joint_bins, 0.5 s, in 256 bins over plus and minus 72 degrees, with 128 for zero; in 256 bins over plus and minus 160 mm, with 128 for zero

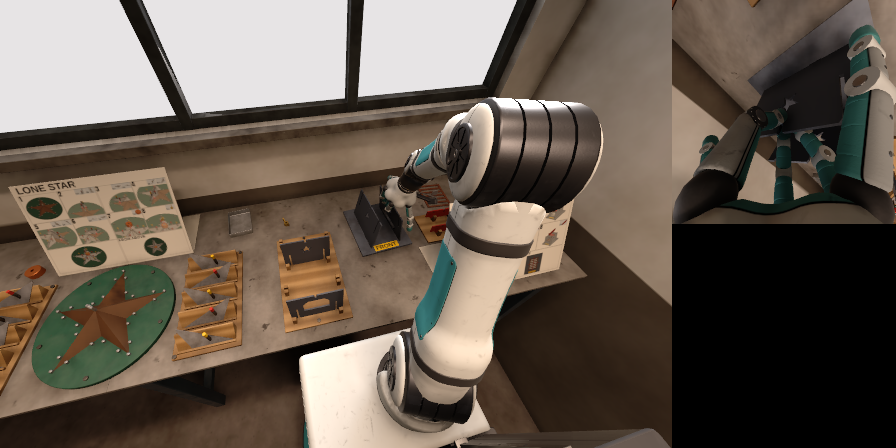R joints 22 15 118 21 27 -132, 578 -162 125, 39 2 -92, -6 100 -1, 1, tips 0 -7 146, 99 -32 140, 5 7 147, -6 7 147, -98 -32 141. Torso joints 627. Base. Camera 18 168 750, 63 -15 -76, -23 -97 0

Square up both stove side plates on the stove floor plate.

130 129 126 129 130 125 25 128 128 128 121 130 131 128 128 128 128 128 128 135 131 131 128 128 128 128
